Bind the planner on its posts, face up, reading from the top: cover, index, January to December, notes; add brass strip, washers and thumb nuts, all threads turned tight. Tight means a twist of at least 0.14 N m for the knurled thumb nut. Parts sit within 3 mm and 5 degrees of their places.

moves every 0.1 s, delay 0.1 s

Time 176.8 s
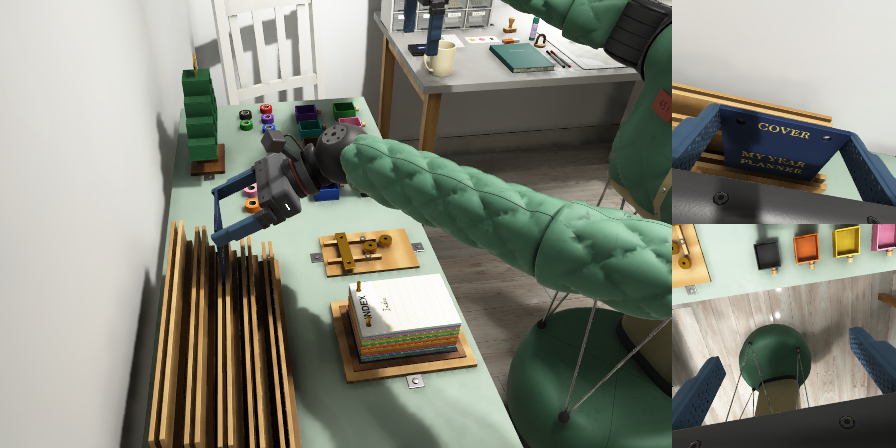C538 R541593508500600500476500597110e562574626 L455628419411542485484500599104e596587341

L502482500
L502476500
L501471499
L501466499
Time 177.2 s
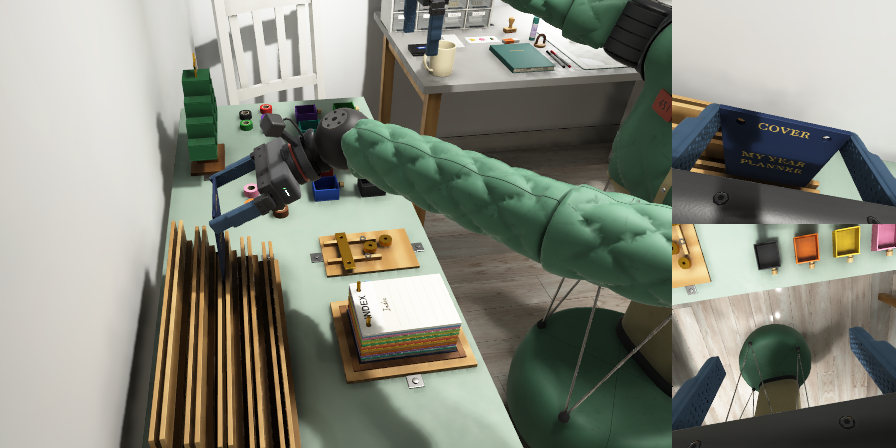C538 R541593508500600500476500597110e562574626 L455620419411542485484500599104e597583341

L502458499500500499500
L503451499501500498500
L505456498502500494500
L509475496502500488500
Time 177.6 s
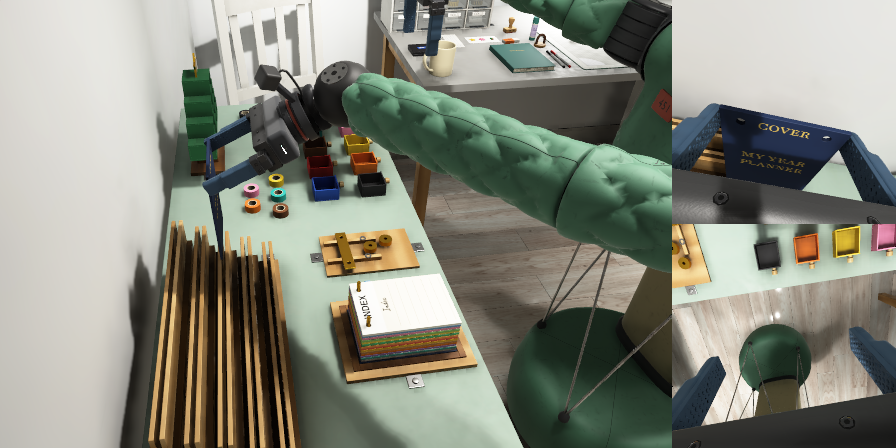C538 R541593508500600500476500597110e562574626 L456603419412545486484500599104e599575342

L512491495503500483500
L513502495504500481500
L513506494504500481500
L513506495503500481500
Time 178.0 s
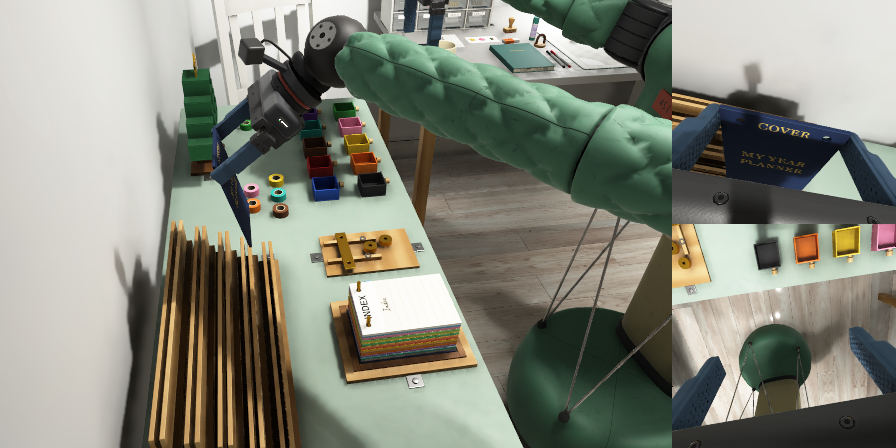C538 R541593508500600500476500597110e562574626 L460600417426566488484500599104e600567343

L515506495503500482500
L518509494503500482500
L521513491503500481500
L524515490504500481500e495505504
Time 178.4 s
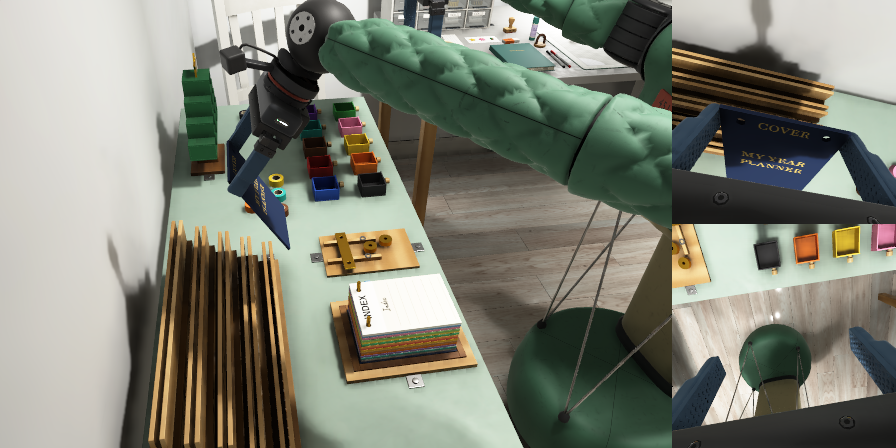C538 R541593508500600500476500597110e562574626 L467604415446584491484500599104e599566344

L527518490504500482500
L531521488503500481500
L533524487503500481500
L534524486503500481500
